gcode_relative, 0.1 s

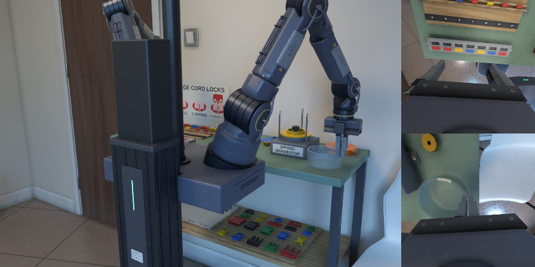R 360 -396 54, 0 0 -100, 1 -100 0, 5. L 332 415 197, 0 0 -100, 0 -100 0, 110. Base. Camera -914 -741 442, 78 57 -24, 58 -81 -2

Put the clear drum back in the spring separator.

T1 G91 G1 X0.9 Y2.0 Z20.9 A0.0 B0.0 C0.0 S0.0
T2 G91 G1 X-0.3 Y0.1 Z0.1
